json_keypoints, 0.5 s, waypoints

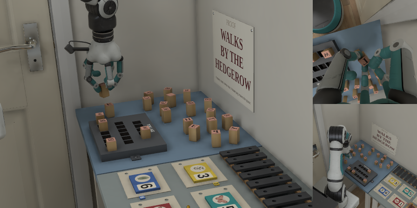R 490 305 94, 0 18 -98, 97 23 4, 16, tips 0 -23 147, 26 -9 108, 7 10 147, -7 10 146, -26 -8 108. Camera 107 -1126 559, 33 88 -34, 93 -37 -6
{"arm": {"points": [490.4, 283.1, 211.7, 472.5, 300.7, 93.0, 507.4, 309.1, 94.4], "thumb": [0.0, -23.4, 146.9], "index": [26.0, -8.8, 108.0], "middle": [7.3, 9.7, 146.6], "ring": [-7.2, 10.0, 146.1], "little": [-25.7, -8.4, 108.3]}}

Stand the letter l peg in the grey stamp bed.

{"arm": {"points": [501.0, 227.1, 213.2, 495.8, 221.4, 93.0, 503.0, 241.7, 93.7], "thumb": [0.0, -13.5, 142.3], "index": [26.1, -8.9, 108.0], "middle": [4.4, 2.2, 142.3], "ring": [-4.3, 3.3, 142.2], "little": [-26.2, -8.4, 108.8]}}
